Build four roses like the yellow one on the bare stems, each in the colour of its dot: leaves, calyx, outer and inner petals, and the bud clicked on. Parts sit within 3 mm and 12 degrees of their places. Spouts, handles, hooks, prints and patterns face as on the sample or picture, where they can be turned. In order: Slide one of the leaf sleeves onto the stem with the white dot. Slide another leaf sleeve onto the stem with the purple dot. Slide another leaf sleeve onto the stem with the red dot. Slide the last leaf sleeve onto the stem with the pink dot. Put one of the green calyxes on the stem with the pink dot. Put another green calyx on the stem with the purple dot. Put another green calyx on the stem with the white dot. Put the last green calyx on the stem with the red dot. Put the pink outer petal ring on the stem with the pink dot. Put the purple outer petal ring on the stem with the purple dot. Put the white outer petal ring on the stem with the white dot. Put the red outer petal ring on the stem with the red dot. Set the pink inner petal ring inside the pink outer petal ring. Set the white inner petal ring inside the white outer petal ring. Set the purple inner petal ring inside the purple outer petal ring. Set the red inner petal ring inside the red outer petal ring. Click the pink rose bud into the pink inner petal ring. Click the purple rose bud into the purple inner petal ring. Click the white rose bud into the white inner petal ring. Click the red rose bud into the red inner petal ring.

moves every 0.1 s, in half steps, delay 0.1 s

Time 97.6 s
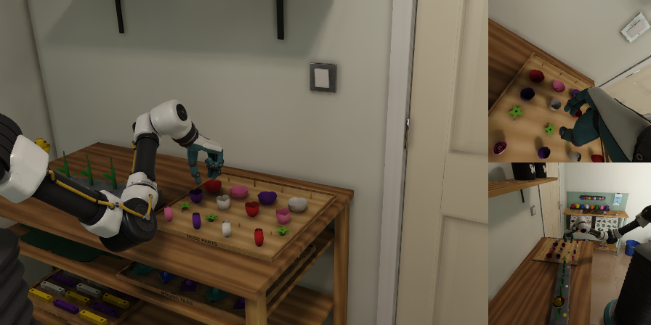C521 R468639578500600500575500566030t515524625i524569625m506569625r490540566l479539560e432627491

R587520450500542498500
R589520450500540500500
R592520448500538500500
R596520445498538498500
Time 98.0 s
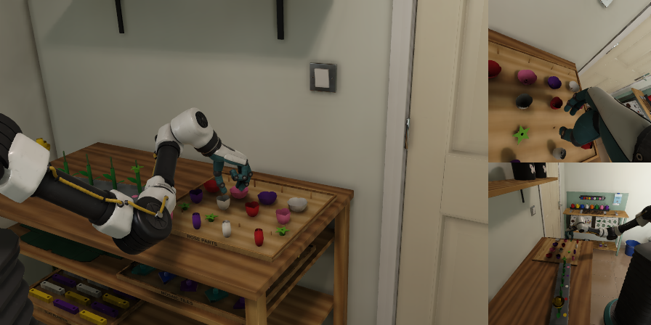C521 R486644568500600500591500542030t515524625i524569625m506569625r490540566l479539560e441624485

R594520445498536498500
R592520446500532500500
R576524456500524500500
R558532465500518498500
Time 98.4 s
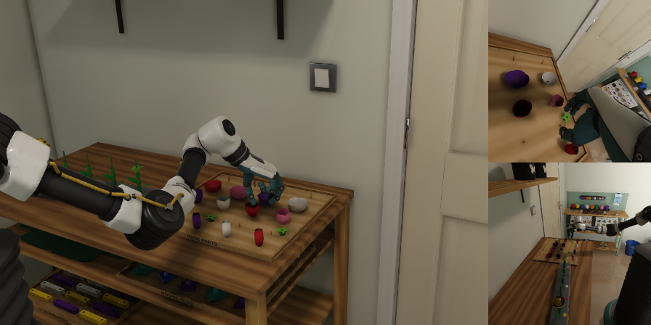C521 R506649558500600500598500518030t515524625i524569625m506569625r490540566l479539560e447619481

R534532479500510498500
R516526488
R503514496
R496506497
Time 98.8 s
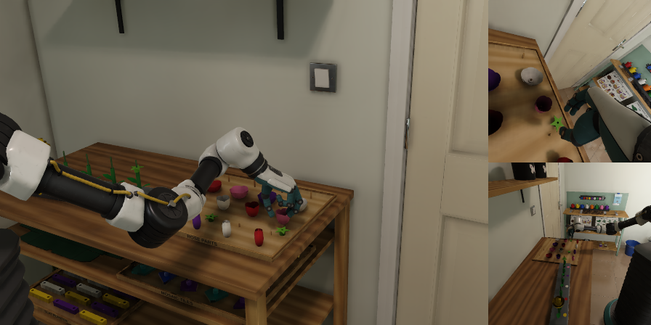C521 R515655553500600500600500509030t515524625i524569625m506569625r490540566l479539560e448618480

hold
hold
hold
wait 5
R500500498500508500500
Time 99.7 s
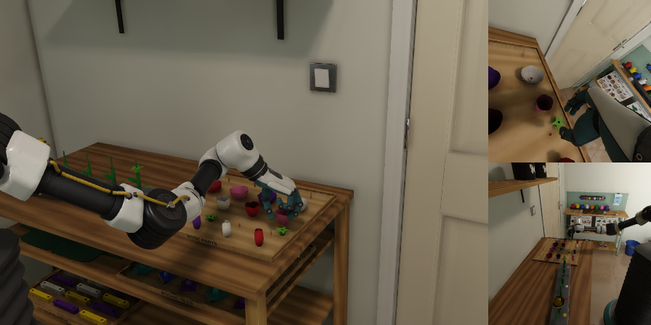C521 R515657553500600500600500509030t515524625i524569625m506569625r490540566l479539560e448618480

R502506498500514500500
R500512498500518500500
R500512498500520500500
R498514498500520500500
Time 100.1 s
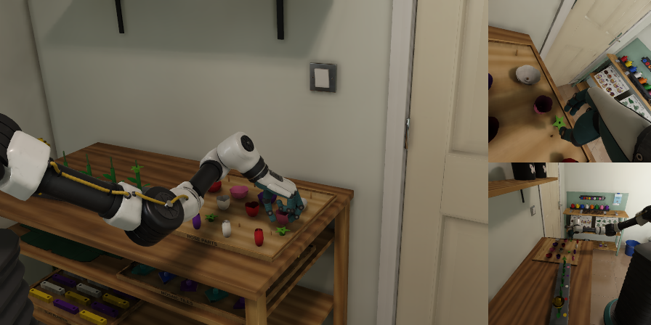C521 R515659553500600500600500500030t515524625i524569625m506569625r490540566l479539560e446619483

R498512498500520500500
R496514497500518500500
R496516497500518498500
R496522497
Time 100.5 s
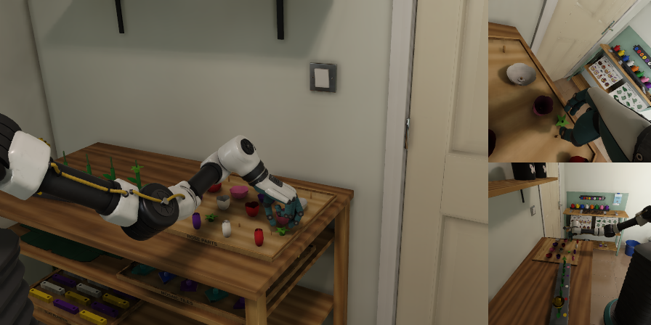C521 R516662553500600500599500486030t515524625i524569625m506569625r490540566l479539560e443619489

R496526497
R498518498
R498510500500500500500
R496504497
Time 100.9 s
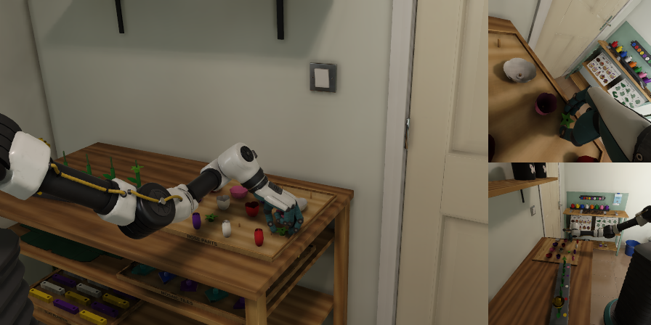C521 R516667553500600500599500483029t515526624i524569625m506569625r490540566l479539560e441619492

R496502497
Rt500498500
hold
Rt500497500
Rt500504500i500495500m500496500
hold
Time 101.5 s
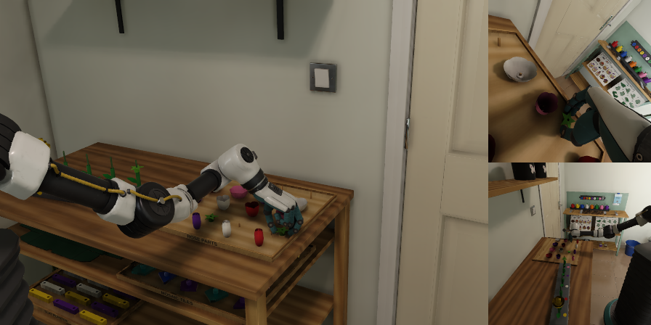C521 R516668553501600500599499483028t515526624i524569625m506568625r490540566l479539560e441619492

Ri500495500
Rt500504500i500495500m500496500
Rt500504500i500495500m500496500
Rt500504500i500495500
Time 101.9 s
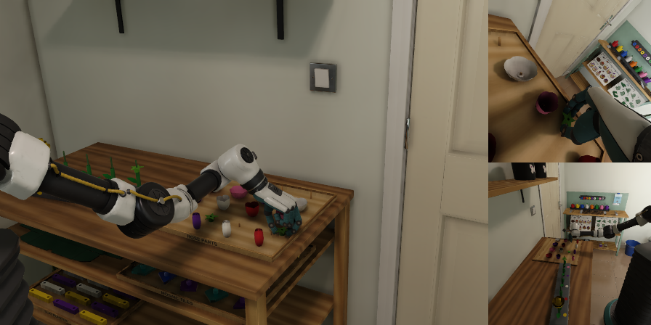C521 R515668553500600500599500483019t515529624i524563625m506564625r490540566l479539560e441619492

Rt500505500i500495500m500496500
Rt500505500i500495500m500496501
Rt500501500i499499500m500496501
Rt500503499i499498499m500500499
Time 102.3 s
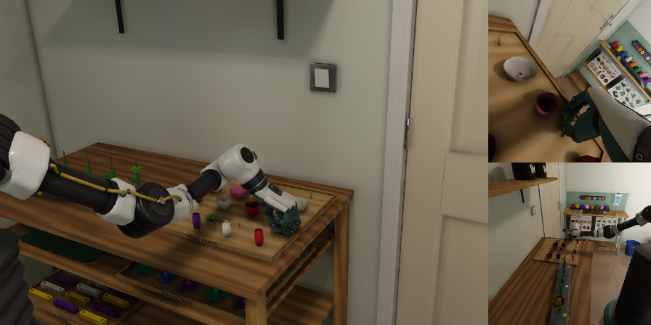C521 R515668553500600500599500483013t515531625i525558626m506559625r490540566l479539560e441619492

Rt500508497i499496498m500499498r500500499l500500498
Rt500508498r500500497
R496490497l501500497
R496474497m500498499r500500497
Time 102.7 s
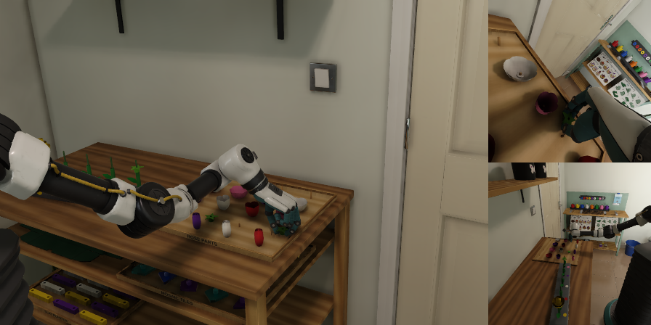C521 R516668553500600500599500483010t515533624i524557625m506559625r490540564l479539558e441619492

R496452499r500500497l501501498
R494432501500498500500
R481428507500494500500
R461436516500488500500t501505499m500498500r500501498l500501498
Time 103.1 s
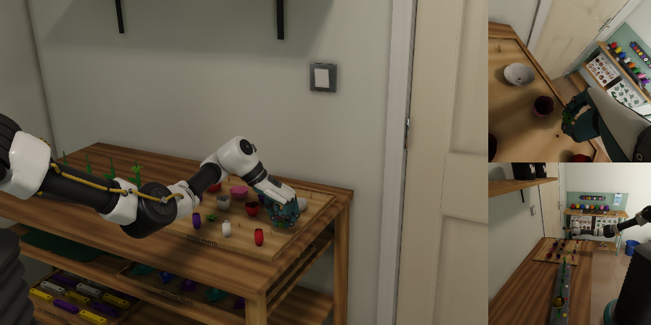C521 R515661553500600500599500483010t515533624i524558625m506559624r490540562l479540556e442618491

R436452530500482500500
R416460541500476500500
R403464549500470500500
R398466550500466500500
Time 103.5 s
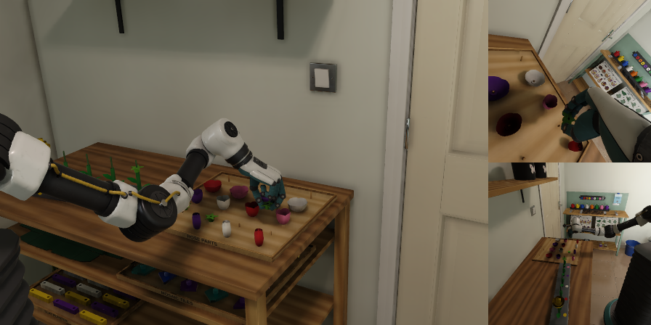C521 R504650558501600500600499495010t515533625i524557625m506559625r490541560l479541554e441620489

R399466548500464500500
R401466549500462502500
R405466547500460502500
R407468546500460502500
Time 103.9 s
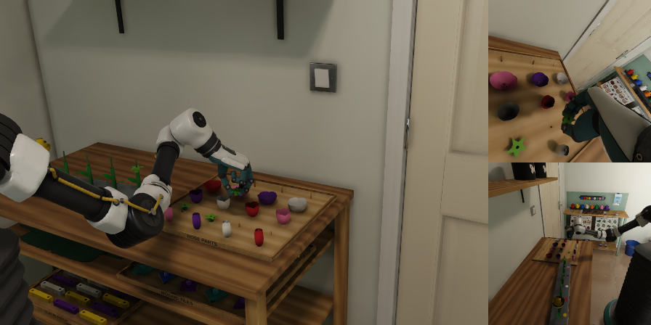C521 R482643570501600500597500523010t515533625i524557625m506559625r490541560l479541554e431626494

R410470544500460500500
R410470544502460500500
R414470543502462500500
R414470541500462500500
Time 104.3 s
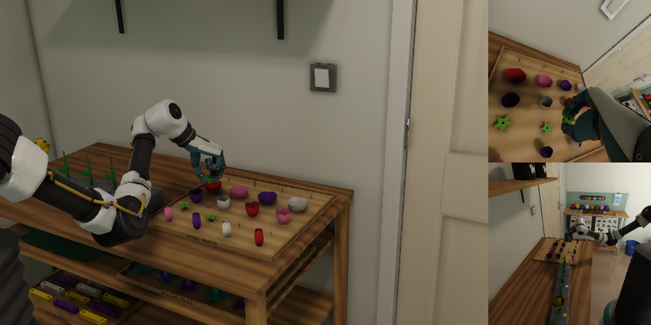C521 R466638578501600500589500546010t515533625i524557625m506559625r490541560l479541554e424628498

R414470543500460500500
R414470543500460500500
R412470542500460502500
R412468542500460502500
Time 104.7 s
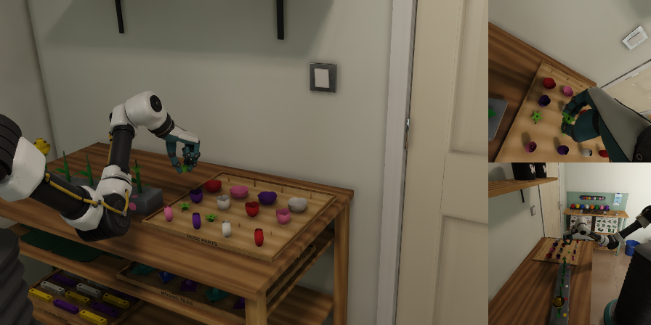C521 R449633587501600500573500569010t515533625i524557625m506559625r490541560l479541554e413628505

R408468544502460500500
R405470545502460500500
R401476547500460500500t502506499m500497499r500501500
R401482549500462500500
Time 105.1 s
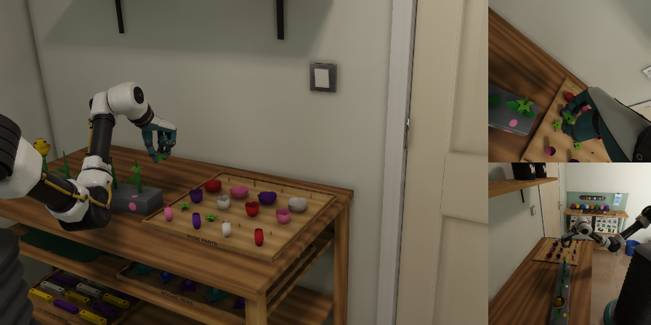C521 R428627597501600500547500588010t515533625i524557625m506559625r490541560l479541554e399624514

R398486550500464500500
R396488552500466502500
R398490550502470502500
R408492544502476500500
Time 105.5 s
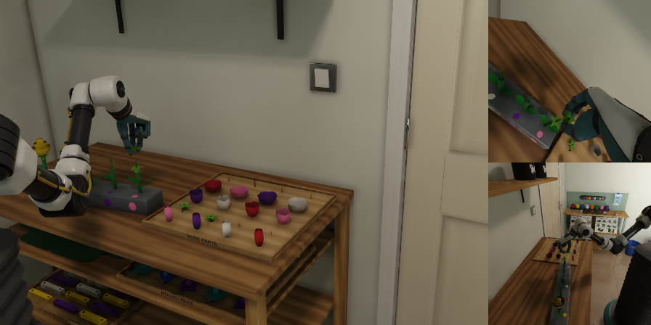C521 R410625607500600499527500596010t516533625i524558625m506558625r490541560l479541554e389620519

R423498536502480500500
R441510525500486500500
R465520515500492500500
R481520507
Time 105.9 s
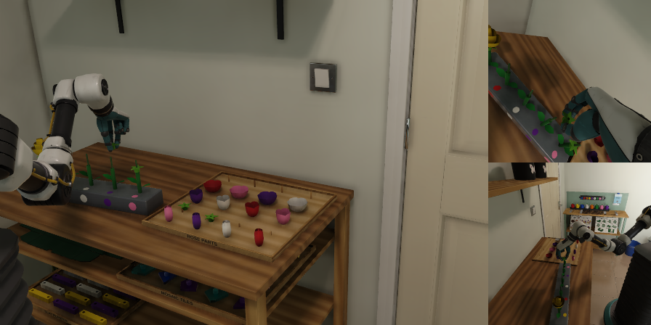C521 R394626614500600500513500599010t516533625i524558625m506558625r490542560l479541554e380615522

R494514501
hold
hold
hold
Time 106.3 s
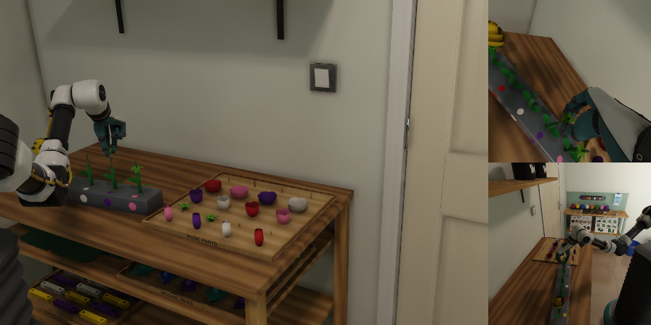C521 R392629616500600500511500599010t516533625i524558625m506558625r490542560l479541554e379616521

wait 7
Rt500506498
hold
hold
R498498498
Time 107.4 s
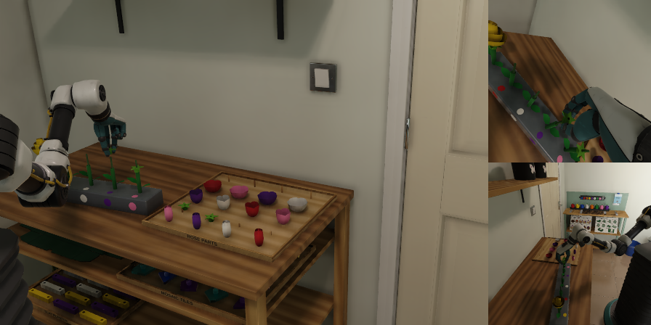C521 R392629616500600500511500599010t515533624i524558625m506558625r490542560l479541554e379616521

R498502500
R500504500
R500506498
R498508498
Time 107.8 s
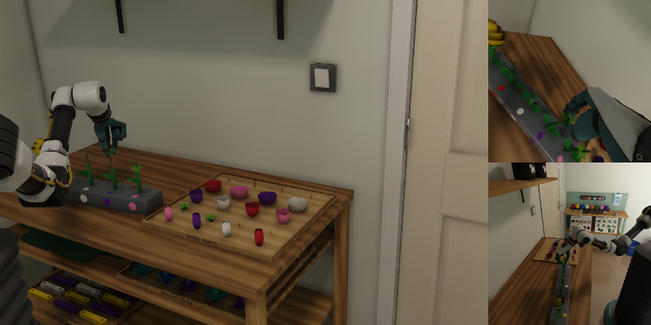C521 R393630616500600500511500599010t515533624i524558625m506558625r490542560l479541554e379616521

R496508497
R496508497
R498508498
R498508498
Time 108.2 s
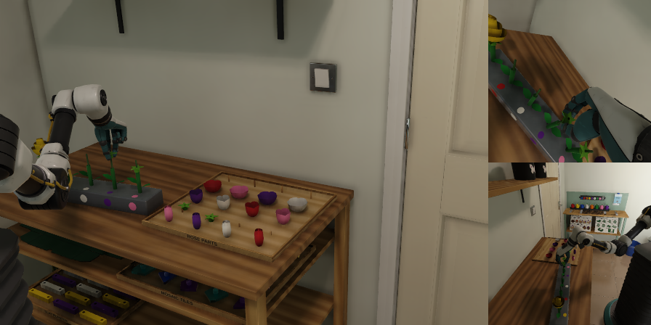C521 R393633616500600500511500599010t515533624i524558625m506558625r490542560l479541554e379617520

R498508498
R498508498
R498508498
R498508500
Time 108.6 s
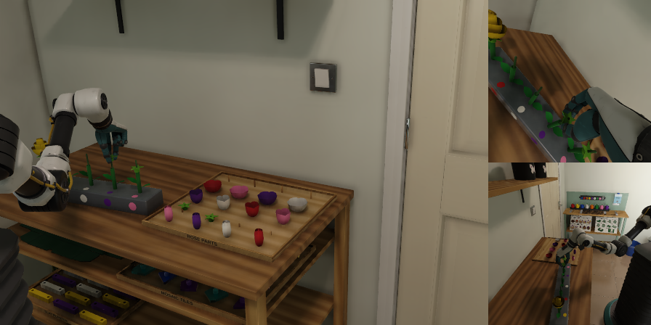C521 R393635616500600500511500599010t515533624i524558625m506558625r490542560l479541554e379618520

R498508498
R498510498
R496510497
R496508497
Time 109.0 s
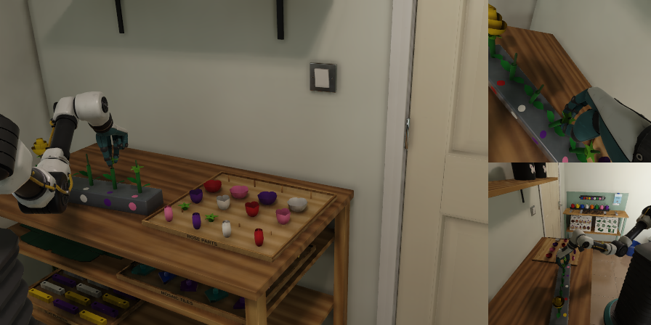C521 R393638616500600500511500599010t515533624i524557625m506558625r490542560l479541554e379619519

R498506498
R498508498
R498508498
R498506498
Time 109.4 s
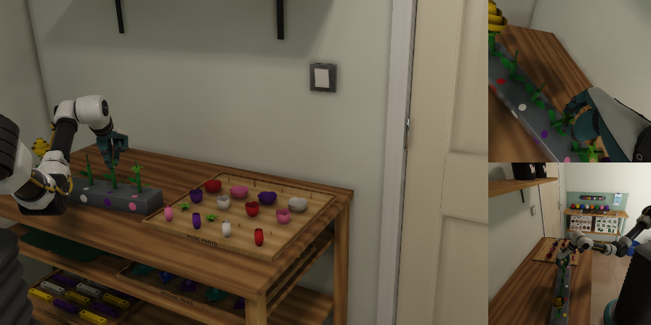C521 R393640616500600500511500599010t515533624i524557625m506558625r490542560l479541554e379620518

hold
hold
hold
Rt501504499i499498500m500498499
Rt500501500i500499500m500499500
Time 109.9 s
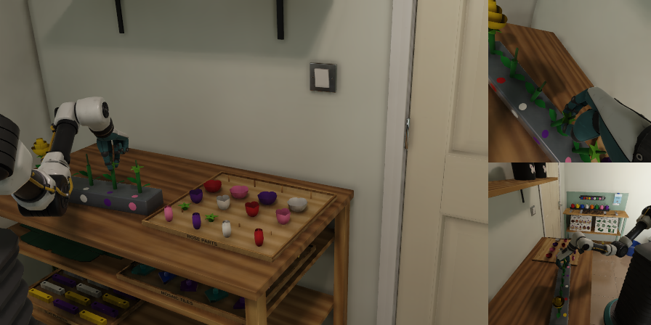C521 R393641616500600500511500599010t515533624i524557625m506558625r490542560l479541554e379620518

R496498497t500499500i500501500m500501500
Rt500497500i500503500m500503500
Rt500495500i500505500m500505500
Rt500491500i500511500m500512500r500500502l500500502
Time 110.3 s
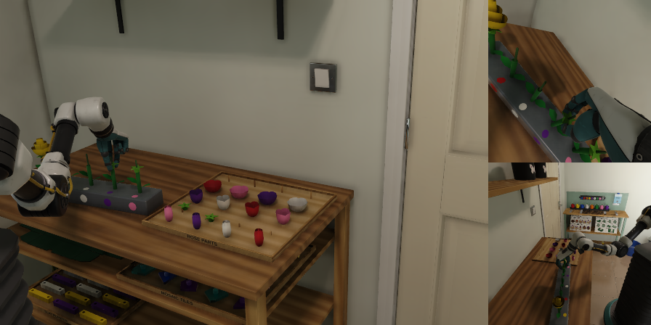C521 R393641616500600500511500599013t515532625i524559626m506559625r490542560l479541554e379620518

R498496500t500494500i500509500m500509500r500499504
Rr500499505
Rm500501500r500499503l500500502
Rr499500502
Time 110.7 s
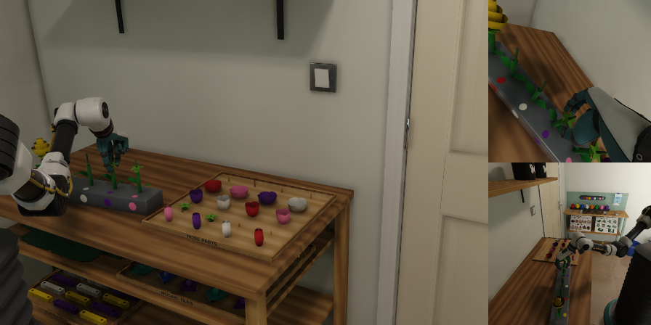C521 R393641616500600500511500599030t515524625i524569626m506570625r491541563l479541556e379620518

R498494498
R498482498r500500501l500500501
R498466498
R498444498r500500501l500499501
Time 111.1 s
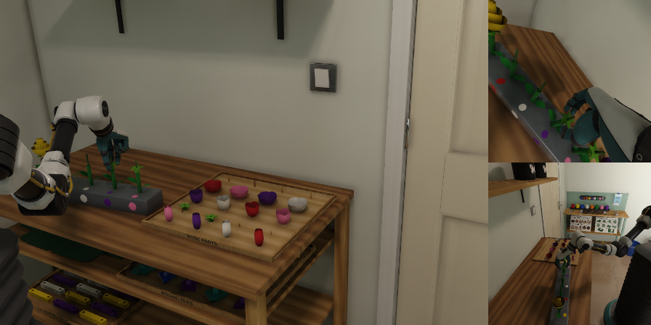C521 R393639616500600500511500599031t515524624i524570626m506570625r490540565l478540558e379620518

R501430496i499500500
R513434492500498500500
R529448486500496500500l501499501
R555472477500494500500
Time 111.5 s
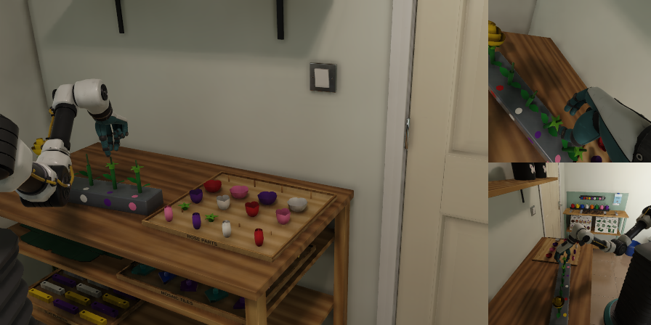C521 R395627615500600500511500599031t515524624i523570626m506570625r490540566l478540559e380616521

R576486470500490500500
R593498463500486500500
R602498462500484500500
R602500460500482500500
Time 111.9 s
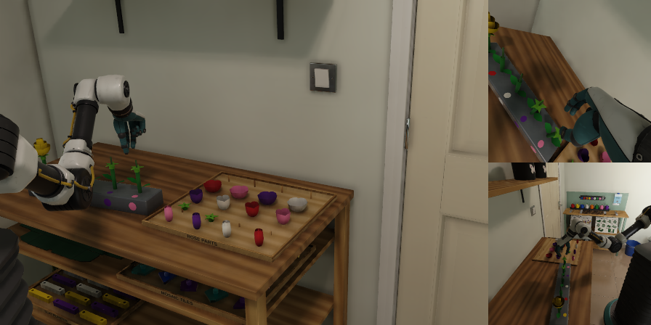C521 R411626609500600500503500600031t515524624i523570626m506570625r490540566l479539559e392618520

R598504461500482500500
R585518465500484500500
R574536470500484500500
R563560474500484500500
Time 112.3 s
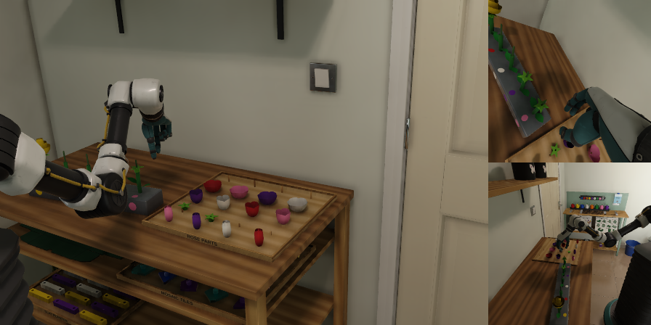C521 R430629602500600500491500600031t515524624i523570626m506570625r490540566l479539559e412620514

R559578475500484500500
R555584477500486500500
R550580480500488500500
R535570485500490500500
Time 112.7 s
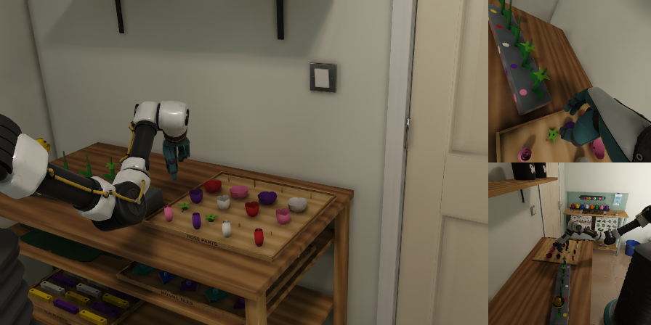C521 R442644598500600500480500598031t515524624i523570626m506570625r490540566l479539559e424623505

R520558489
R507540493
R503522496
R498508498
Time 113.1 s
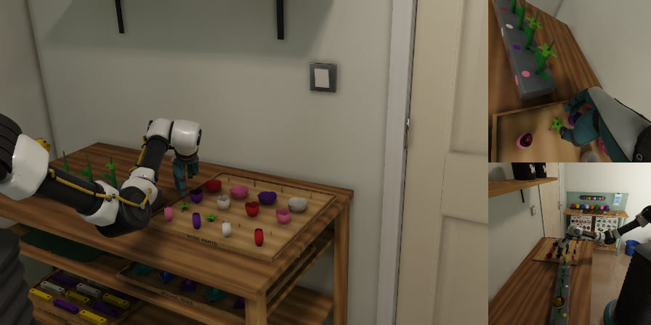C521 R447656597500600500477500597031t515524624i523570626m506570625r490540566l479539559e426624501

hold
hold
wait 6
R498508498
R500520498
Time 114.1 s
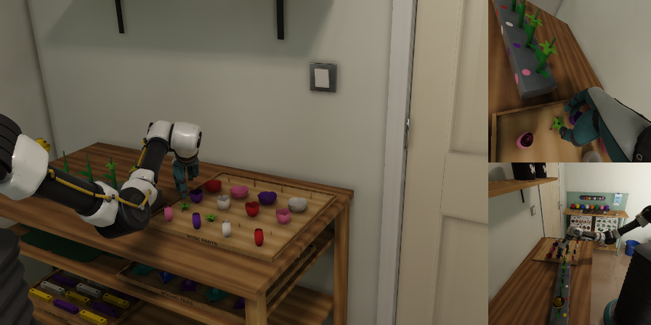C521 R447657597500600500477500597031t515524624i523570626m506570625r490540566l479539559e426625501

R498534498
R498536498
R498536498
R498526498
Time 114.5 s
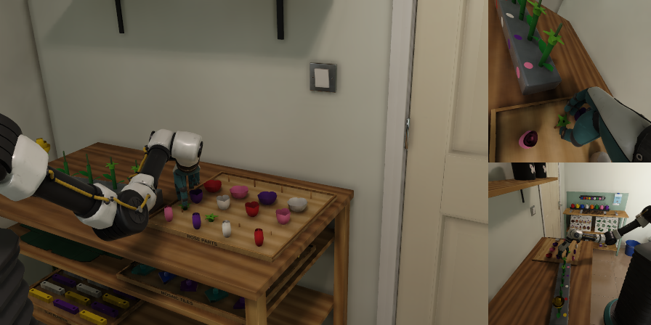C521 R447664596500600500477500597031t515524624i523570626m506570625r490540566l479539559e425626500

R498516498
R498508498
R498502498
hold
